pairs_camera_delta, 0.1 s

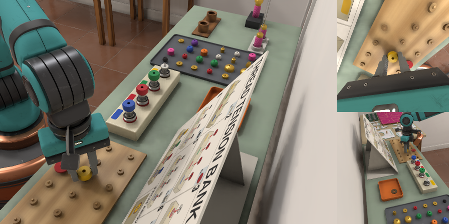R -167 117 610, -2 74 68, -90 28 -33, 28. Camera 536, 2 -73 -68

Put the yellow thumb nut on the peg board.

position x=+0 y=+1 z=+0 grip=+15
